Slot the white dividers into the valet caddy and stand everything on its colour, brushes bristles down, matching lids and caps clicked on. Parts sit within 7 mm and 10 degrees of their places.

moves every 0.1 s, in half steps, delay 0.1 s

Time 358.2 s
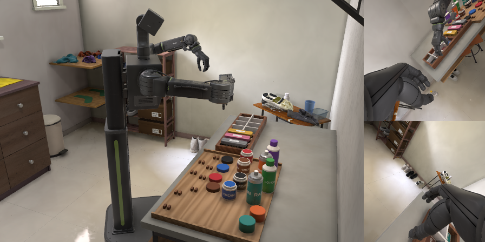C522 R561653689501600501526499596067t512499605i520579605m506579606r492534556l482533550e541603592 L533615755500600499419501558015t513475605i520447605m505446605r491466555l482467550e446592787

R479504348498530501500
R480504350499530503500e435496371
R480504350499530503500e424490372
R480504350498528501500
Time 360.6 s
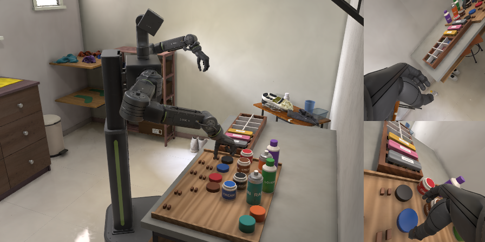C522 R546664561500600500591500541067t512499605i520579605m506579606r492534556l482533550e458597530 L533615755500600500419500558015t513475605i520447605m505446605r491466555l482467550e446592787

hold
hold
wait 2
R499500503
hold
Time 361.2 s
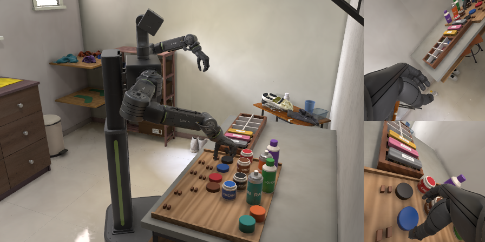C522 R546664561500600500591500541067t512499605i520579605m506579606r492534556l482533550e458597530 L533615755500600500419500558015t513475605i520447605m505446605r491466555l482467550e447592787

R499500503
hold
hold
R496514500
R493530499
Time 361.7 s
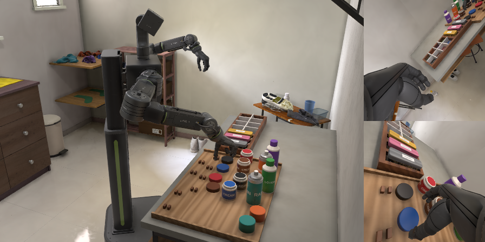C522 R546665561500600500591500541067t512499605i520579605m506579606r492534556l482533550e459597530 L533615755500600500419500558015t513475605i520447605m505446605r491466555l482467550e446592787

R493546499
R495554498
R497552499
R497546499t500502500i500498500m499498500
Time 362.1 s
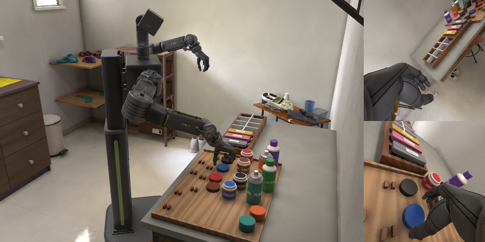C522 R546673561500600500591500541067t512499605i520579605m506579606r492534556l482533550e461597530 L533615755500600500419500558015t513475605i520447605m505446605r491466555l482467550e446592787

R496532502t500504500i500495500m499496500
R497518499m500495500
Rt500504500i500495500m500496500
Rt500504500i500495500m500495500
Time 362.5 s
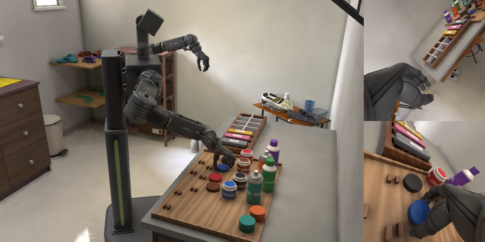C522 R546677561500600500591500541058t512503605i520574605m505574606r492534556l482533550e463597530 L533615755500600500419500558015t513475605i520447605m505446605r491466555l482467550e446592787

R498500501t500504500i500495500m500495500
Rt500504500i500495500m500495500
Rt500504500i500495500m500495500
Rt500499500i499500500m500494500
Rt500504500i499499500m500498499r500500499
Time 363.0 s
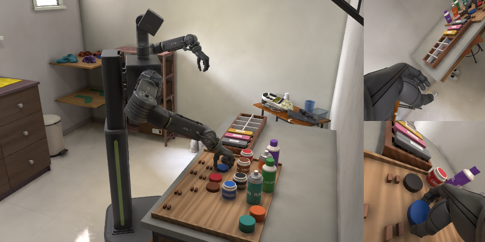C522 R546677561500600500591500541050t512506605i520569606m505569606r492534556l482533550e464597530 L533615755500600500419500558015t513475605i520447605m505446605r491466555l482467550e446592787

Rt501510500i499497500m500498499r500500498l500501499
Rt501515499i500494499m500496498r500500497l500500498
Rt501513499l501500498
R497490499t500513499i500493499m500493499r500500498l501500498
R497474499r500500498l501500498
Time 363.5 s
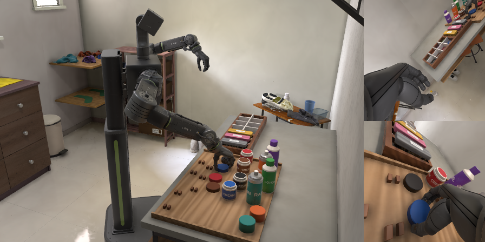C522 R546677561500600500591500541049t513507605i520569605m505569605r492534553l482533548e464597530 L533615755500600500419500558015t513475605i520447605m505446605r491466555l482467550e446592787

R498450487r500500498l500500498
R499424470i499493500r500500498l500500498e457496503
R499414441e452500505
R498420412t501512499r500500498l500500498e454504506
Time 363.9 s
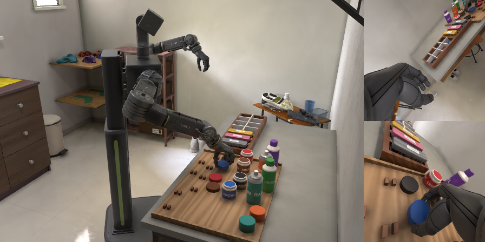C522 R546671559500600500591500541049t512507605i520569605m505569605r492534551l483533546e460597530 L533615755500600500419500558015t513475605i520447605m505446605r491466555l482467550e446592787

R499438390e467508505
R498458375
R499472368t501513499r500501498l500501499
R499482366
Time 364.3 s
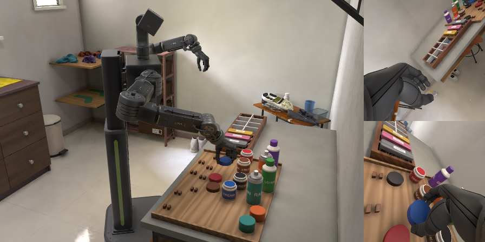C522 R546660541500600500591500541049t512507604i520568605m505568605r492534549l482533544e454598531 L533615755500600500419501558015t513475605i520447605m505446605r491466555l482467550e446592787

R499488366
R497492367
R497500382r499501499l500501500
R497508409
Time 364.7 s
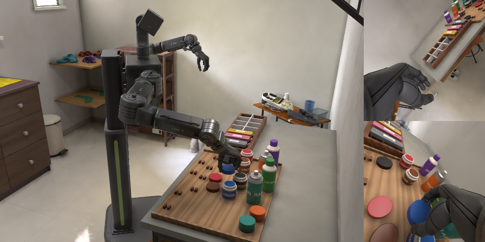C522 R546658519500600501591500541049t512507604i520568605m505568605r492535547l482534543e458600530 L533615755500600500419501558015t513475605i520447605m505446605r491466555l482467550e446592787

R499512441
hold
hold
hold
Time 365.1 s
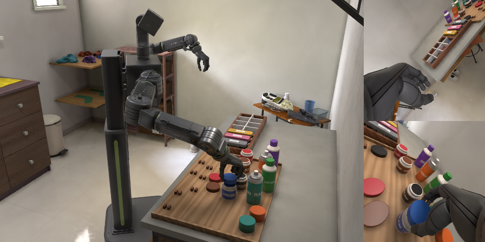C522 R546659510500600501591500541049t512507604i520568605m505568605r491535547l482535543e461601530 L533615755500600500419500558015t513475605i520447605m505446605r491466555l482467550e446592787

hold
R498506501
R498514501
R498520501
R498522501
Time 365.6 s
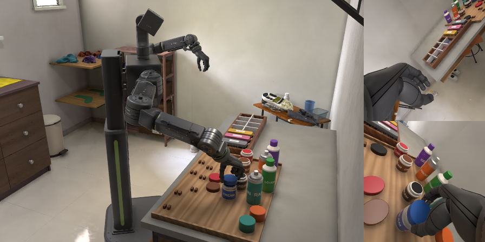C522 R546660510500600500591500541049t512507604i520568605m505568605r491535547l482535543e461601530 L533615755500600500419500558015t513475605i520447605m505446605r491466555l482467550e446592787

R497522499
R497520499t501510499i499495499m500495499r500501500
Rt500503500i500498500m500498500r500501500
R498504501t500499500i500501500m500501500r500499500
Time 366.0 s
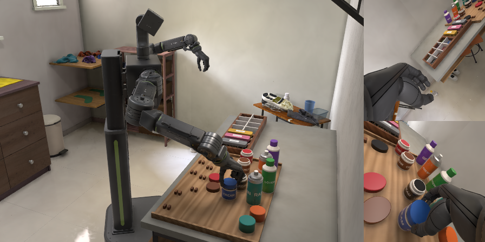C522 R546664509500600500591500541049t512507604i520569605m505568605r491536547l482535543e463601530 L533615755500600500419500558015t513475605i520447605m505446605r491466555l482467550e446592787

R498498501t500499500i500502500m500502500r500499500
R498494501t500499500i500502500m500502500
R498482501t500498500i500503500m500503500
R496472500t500495500i500506500m500507500r500500501l500500501
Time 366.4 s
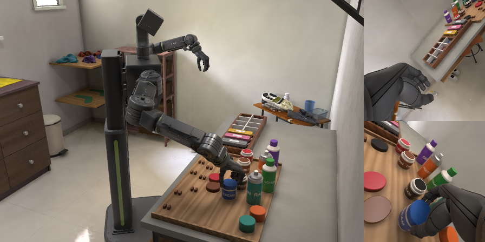C522 R546664510500600500591500541053t512505604i520571605m505570605r491535547l482535543e463601530 L533615755500600500419500558015t513475605i520447605m505446605r491466555l482467550e446592787

R487470495t500496500r500498502l500499503
R476474491t500499500i500504500r500499505
R462484485r500499504l501498503
R454494482l501499503
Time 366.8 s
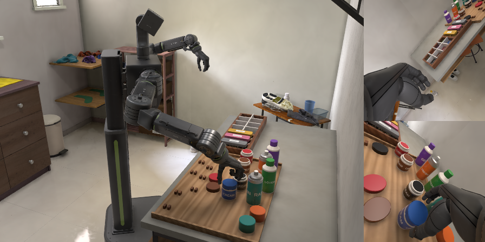C522 R543660508500600500591500541063t512501604i520577605m505577605r492534551l482533546e459601530 L533615755500600500419500558015t513475605i520447605m505446605r491466555l482467550e446592787

R456504481r500500502l501499502e468510506
R465512486
R478522491r500500502l500500502
R487530495
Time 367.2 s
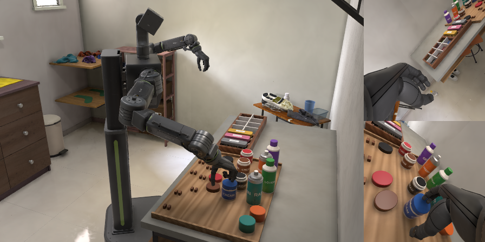C522 R537661506500600500591500541062t512502604i520577605m505577605r492533554l482533549e456602531 L533615755500600500419500558015t513475605i520447605m505446605r491466555l482467550e446591787

R493532499r500500502
R495538498m500499501
hold
R498532496i501498500
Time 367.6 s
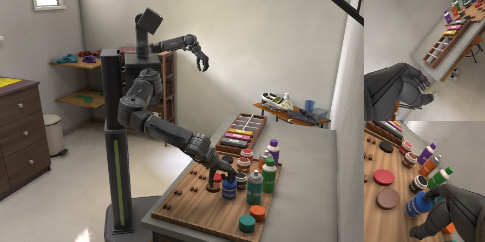C522 R537662506504600501591496541064t512502604i519578605m504579604r492533555l482533550e455603531 L532615756501600499419501558015t513475605i520447605m505446605r491466555l482467550e446591787

R505504496501500502500m501497502
R505504496i501497501m501496502
Ri501497501
Ri500498501m500497502
